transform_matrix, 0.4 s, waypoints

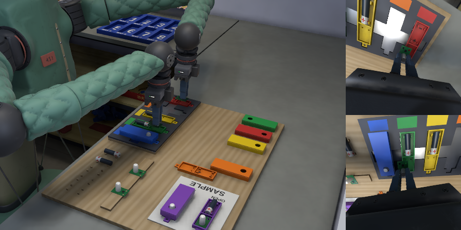R 626 -188 893, 0 -1 -100, -3 100 -1, 13. L 651 8 893, 0 0 -100, -4 100 0, 13. Camera 1013 -1267 1579, -26 82 -50, 95 32 4
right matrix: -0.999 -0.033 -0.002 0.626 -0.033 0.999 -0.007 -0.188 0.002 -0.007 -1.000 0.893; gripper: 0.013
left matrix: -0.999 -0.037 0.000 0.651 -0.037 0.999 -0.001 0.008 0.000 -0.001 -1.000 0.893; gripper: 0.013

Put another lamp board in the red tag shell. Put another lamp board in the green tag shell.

right matrix: -1.000 -0.028 0.002 0.625 -0.028 1.000 -0.002 -0.171 -0.002 -0.002 -1.000 0.885; gripper: 0.007
left matrix: -1.000 -0.026 -0.001 0.651 -0.026 1.000 -0.002 0.026 0.001 -0.002 -1.000 0.885; gripper: 0.007
